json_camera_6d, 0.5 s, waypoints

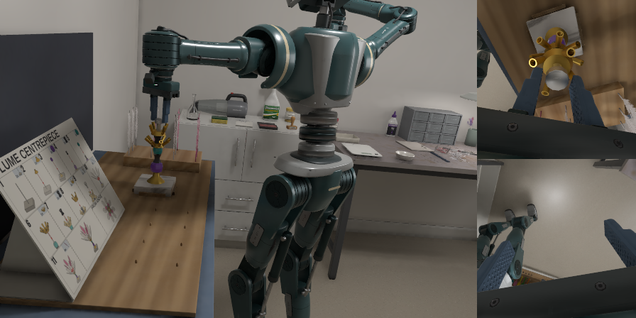R 408 -466 1791, -11 95 30, 74 -12 66, 110. L -253 -132 1307, -11 95 30, -88 -24 42, 34. Base. Camera 548, 11 -95 -30
{"right": {"position": [0.408, -0.466, 1.791], "rotation": [-0.663, -0.293, 0.689, 0.741, -0.122, 0.661], "gripper": 0.110}, "left": {"position": [-0.253, -0.132, 1.307], "rotation": [-0.470, 0.216, -0.856, -0.876, -0.237, 0.421], "gripper": 0.034}, "base": [0.000, 0.000, 0.000]}

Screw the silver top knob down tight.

{"right": {"position": [0.408, -0.466, 1.791], "rotation": [-0.663, -0.293, 0.689, 0.741, -0.122, 0.661], "gripper": 0.110}, "left": {"position": [-0.253, -0.132, 1.307], "rotation": [0.636, 0.300, -0.711, -0.764, 0.116, -0.634], "gripper": 0.034}, "base": [0.000, 0.000, 0.000]}
